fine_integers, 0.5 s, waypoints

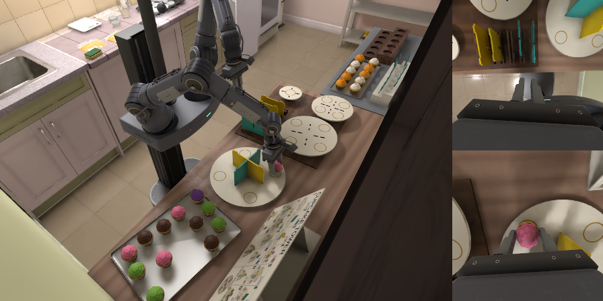R 607 -34 55, 17 0 -99, 0 -100 0, 49. L 306 140 223, 18 -3 -98, -12 -99 0, 13. Base. Camera 920 -751 988, -42 53 -73, 81 58 -4
60677,-3395,5482,31296,30,2689,4929,30556,13967,22305,31076,-1887,2841,1299,0,0,0

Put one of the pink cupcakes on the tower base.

60670,-3445,4758,31308,0,2597,6921,30534,13949,22316,31136,-1751,2932,1299,-5,-2,2
